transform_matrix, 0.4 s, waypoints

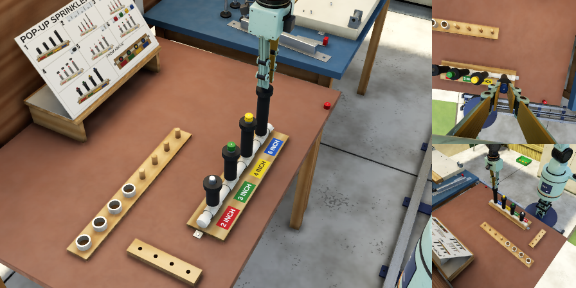R 667 -254 269, 0 0 -100, 0 -100 0, 21. Camera 251 834 1109, 34 -64 -69, -88 -47 0
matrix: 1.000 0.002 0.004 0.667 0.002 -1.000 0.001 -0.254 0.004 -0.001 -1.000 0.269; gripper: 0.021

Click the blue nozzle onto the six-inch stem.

matrix: 1.000 0.002 0.001 0.666 0.002 -1.000 0.003 -0.253 0.001 -0.003 -1.000 0.266; gripper: 0.012
